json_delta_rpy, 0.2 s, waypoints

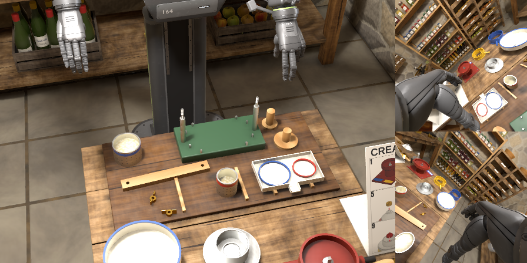R 460 -334 422, 0 0 -100, 100 0 0, 81, tips 13 -10 103, 18 89 104, 3 90 105, -11 90 102, -24 88 86. L 546 158 371, 0 0 -100, -100 1 0, 81, tips 13 9 104, 20 -85 105, 5 -88 105, -8 -34 56, -18 -33 51. Base. Camera 1569 -291 1258, -68 15 -72, 22 98 0

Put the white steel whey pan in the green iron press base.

{"right": {"position": {"x": 0.0, "y": -0.1, "z": 0.0}}, "left": {"position": {"x": 1.1, "y": 1.4, "z": -15.8}, "rotation": {"roll": 0.0, "pitch": 1.2, "yaw": -10.0}, "grip": 0.74, "thumb": {"thumb_x": 0.0, "thumb_y": -12.0, "thumb_z": 0.6}, "index": {"index_x": 0.0, "index_y": 13.2, "index_z": 0.4}, "middle": {"middle_x": 0.0, "middle_y": 12.4, "middle_z": 0.0}, "ring": {"ring_x": 0.0, "ring_y": 0.0, "ring_z": -0.2}, "little": {"little_x": -0.1, "little_y": -0.5, "little_z": -1.3}}, "base": {"forward": -0.1, "left": 0.1, "turn_left": 0.0}}
